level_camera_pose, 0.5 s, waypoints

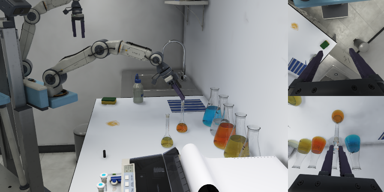R 197 488 1416, 55 83 -11, 19 0 98, 14. L -427 218 1889, 0 100 0, -75 0 66, 80. Camera 684, 0 32 95, 100 1 0
R549622604555583489519500598014 L393554722500600500425500566080

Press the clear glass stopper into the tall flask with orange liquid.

R549627604555583489519500598000
